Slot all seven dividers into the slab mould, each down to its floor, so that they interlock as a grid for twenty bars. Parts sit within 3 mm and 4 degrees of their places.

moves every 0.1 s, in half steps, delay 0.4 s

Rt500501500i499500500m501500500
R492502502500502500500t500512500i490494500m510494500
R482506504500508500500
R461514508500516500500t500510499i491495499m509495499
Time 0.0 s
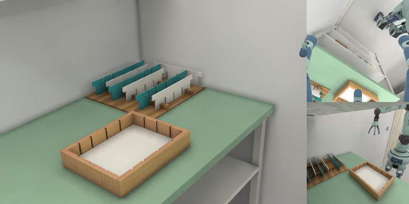C524 R611572471500600500450500414142t500418647i571541647m429541647e603492387

R439522511500524500500t500507499i491495499m509495499
R419528516500530500500t500506500i490495500m510495500
R406532520500536500500t500505500i490494500m510494500
R397536520501542502500t500506500i489494500m511494500
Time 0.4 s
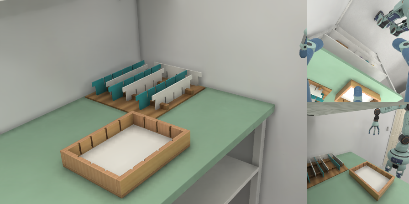C524 R608573472500600500446500416125t500429647i561535647m439535647e603493387

R395536521501542502500t500507500i490494500m510494500
R395536521501540502500t500508500i490494500m510494500
R395536521501540502500t500508500i490494500m510494500
R394538522501542502500t500509500i490494500m510494500
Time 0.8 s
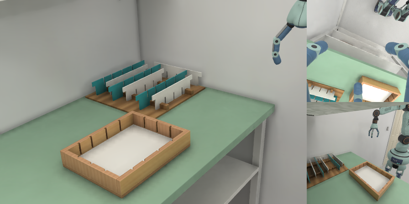C524 R590580476501600500427501432104t500437647i550529647m450529647e600494393

R395538521501542502500t500509500i490494500m510494500
R395538521501542502500t500511500i490494500m510494500
R395536521501542502500t500512500i489494500m511494500
R395536521501542502500t500512500i489494500m511494500
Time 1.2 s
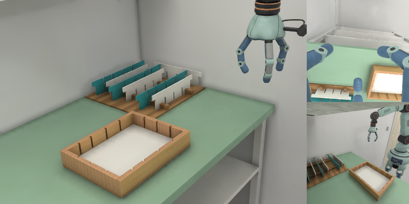C524 R566588481501600500409501458078t500446646i538522647m462522647e594498402

R394538522501542502500t500512500i495497500m505497500
R394538522501542502500t500512500i495497500m505497500
R396538523501540502500t500512500
R402538521503538501500t500506498i488493496m512493496
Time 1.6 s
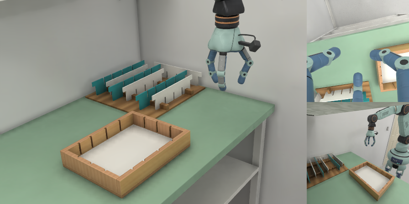C524 R543596486501600499401501489051t500460647i526515647m474515647e583506412

R409538519501536502500t500504500i499499500m501499500
R421540517501532502500t500508497i490494495m510494495
R433542515501526502500t500501501i505503502m495503502
R447540513501522502500
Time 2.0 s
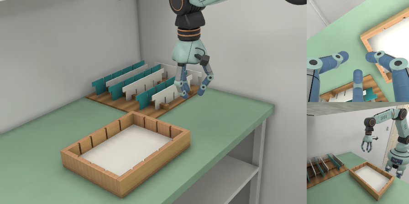C524 R520604491501600499402501520031t500475647i520512647m480512647e570519422

R459534509503516501500
R471524507503512501500
R480516504501508502500
R490510503
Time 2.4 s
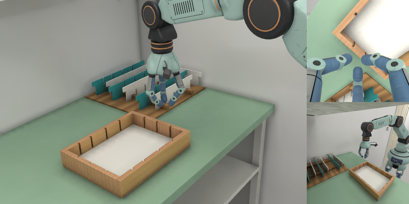C524 R503613494501600499409501542021t500479645i515509645m485509645e559536429

hold
R500500500500500500500
hold
hold
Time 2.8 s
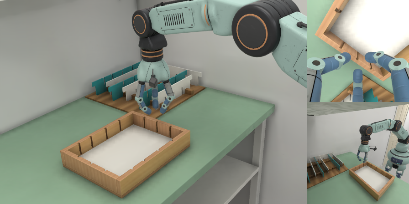C524 R498618496501600500413501550029t500477646i520511647m480511647e555545432

B502498499
B509493496
B517487491
B525480487
B532475484
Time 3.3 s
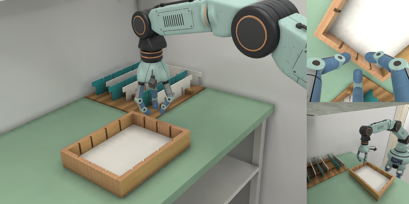C524 R498618496501600500413501550030t500477646i520511647m480511647e554546432

B538470481
B541468479
B544465477
B543465477
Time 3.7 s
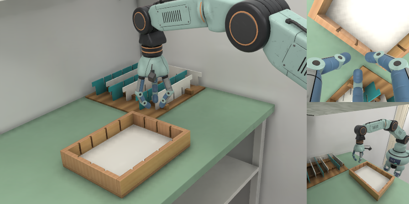C524 R497618509500600500415500552030t500477646i520511647m480511647e553546441

B542466478
B539469480
B534473482
B529477485
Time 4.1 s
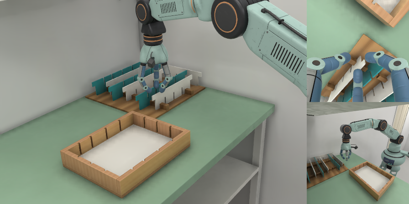C524 R498618538500600500418501558030t500477646i520511647m480511647e549546465

B522483489
B513490493
R501496496 B505496497
hold
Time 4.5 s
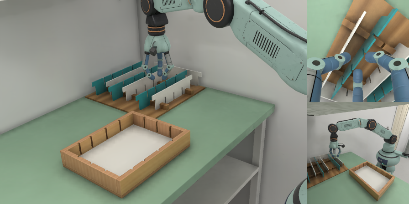C524 R501618564500600499422501562030t500477646i520511647m480512647e547546490

hold
hold
hold
hold
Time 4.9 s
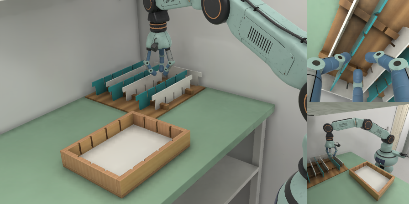C524 R502618572500600499423501564030t500477646i520511647m480512647e547546499

hold
R502526499t500505500i495497500m505497500
R504550499501498502500
R504552499t500505500i495497499m505497499
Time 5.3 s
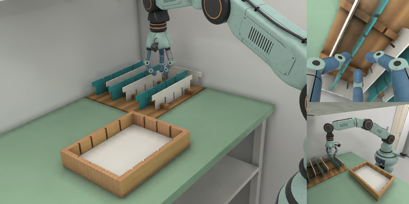C524 R502618572500600499423501564030t500477646i520511647m480512647e547546499

R502540499t500505500i495497499m505497499
R500528500t500505500i495497500m505497500
R500516500t500505500
R500506500t500505500i496498500m504498500
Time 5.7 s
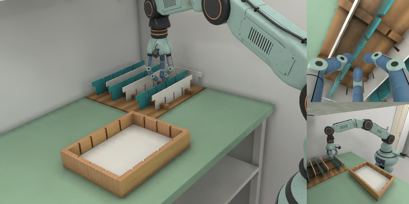C524 R502625572500600500423500563021t500482647i516509647m484509647e547546499

Rt500505500i495497500m505497500
Rt500500499i495497500m505497500
Rt500499499i495496499m500499499
Rt500503499i498498499m502498499
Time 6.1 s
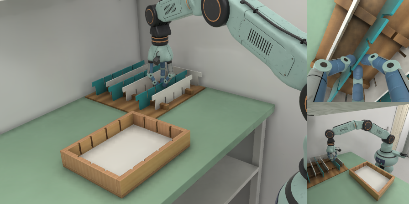C524 R502630572500600500422500563010t500487647i511507647m489507647e546548500

Rt500515494i487492491m514491491
Rt500525486i474485478m527484479
Rt500530479i468480467m533480468
R503500497i469480469
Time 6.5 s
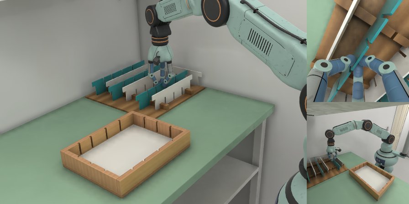C524 R502630572500600500422500563005t500487647i507505647m492505647e546548500

R506500492t500528480
R508500491m531481470
R510500491
R511500490499500498500
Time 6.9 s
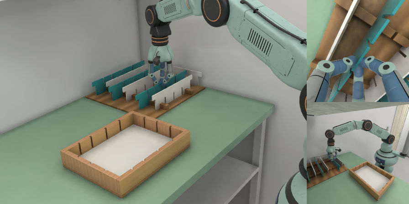C524 R502630571500600500422500563000t500491646i505504645m495504645e546548500

R511500490
R508500493
hold
hold
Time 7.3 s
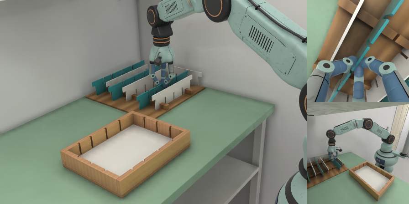C524 R504630570499600500422499563000t500491646i505505645m495505646e547544498

hold
hold
R506500494
R511500490
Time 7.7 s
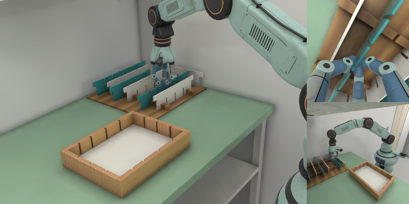C524 R505630569499600500422499563000t500491646i505505645m495505646e548543498

R518500484
R524500477
R531500471
R535500466
R542500461
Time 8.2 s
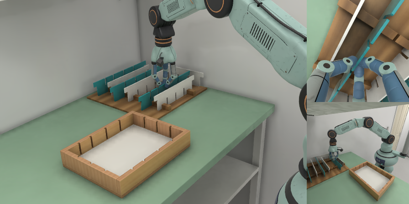C524 R506630568499600501422499563000t500491646i505505645m495505646e548541497

R545500458
R545500458
R545498458
R545498458
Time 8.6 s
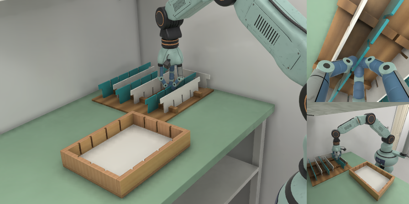C524 R512630562499600501422499563000t500491646i505505645m495505645e551533494

R545500456
R545500456
R545500456
R547500457
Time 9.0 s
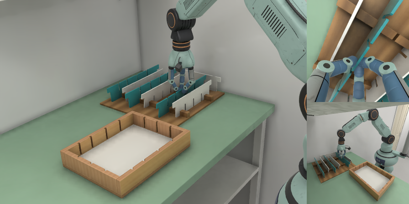C524 R521630553499600501422499563000t500491646i505505645m495505645e555524488

R545498458
R542500461
R537500465
R532500469
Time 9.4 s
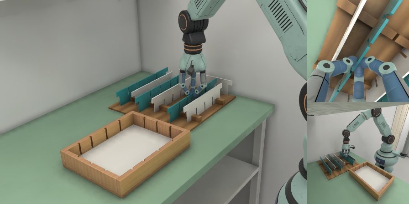C524 R530630544499600501422499563000t500491646i505505645m495505646e560516482

R526500475
R519500481
R513500487
hold
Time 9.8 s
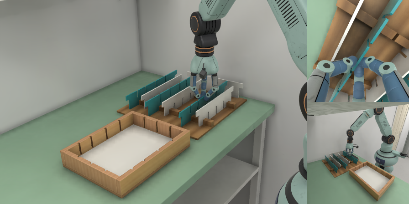C524 R538630537499600501422499563000t500491646i505505645m495505645e564511477

hold
R503500497
hold
hold
